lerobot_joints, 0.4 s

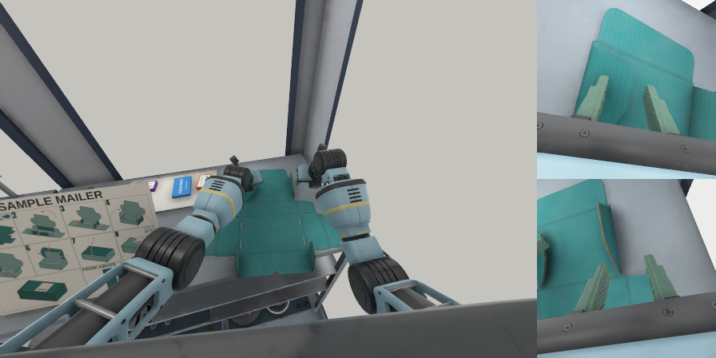R joints 44 1 -8 81 8 -86 10, 619 -193 97, 52 11 -85, 0 -99 -13, 46. L joints 62 -14 -17 31 6 -43 28, 698 3 38, 63 -25 -73, 0 -95 32, 45. Torso joints 517. Base. Head -5 42. Camera 96 -8 598, 74 -6 -67, -9 -100 0
{"right_j1.pos": 44.2, "right_j2.pos": 1.0, "right_j3.pos": -7.5, "right_j4.pos": 81.5, "right_j5.pos": 8.0, "right_j6.pos": -85.7, "right_j7.pos": 10.5, "right_grip.pos": 41, "left_j1.pos": 61.6, "left_j2.pos": -14.2, "left_j3.pos": -17.2, "left_j4.pos": 30.6, "left_j5.pos": 6.2, "left_j6.pos": -43.0, "left_j7.pos": 27.7, "left_grip.pos": 41, "t1.pos": 516.7, "forward.pos": 0.0, "left.pos": 0.0, "turn_left.pos": 0.0, "pan.pos": -4.9, "tilt.pos": 42.0}

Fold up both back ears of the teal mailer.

{"right_j1.pos": 40.8, "right_j2.pos": 3.8, "right_j3.pos": -6.4, "right_j4.pos": 88.5, "right_j5.pos": 10.2, "right_j6.pos": -95.7, "right_j7.pos": 8.9, "right_grip.pos": 41, "left_j1.pos": 57.8, "left_j2.pos": -9.9, "left_j3.pos": -21.7, "left_j4.pos": 50.5, "left_j5.pos": 2.2, "left_j6.pos": -58.6, "left_j7.pos": 29.8, "left_grip.pos": 41, "t1.pos": 517.1, "forward.pos": -0.1, "left.pos": 0.2, "turn_left.pos": 0.0, "pan.pos": -4.9, "tilt.pos": 42.0}
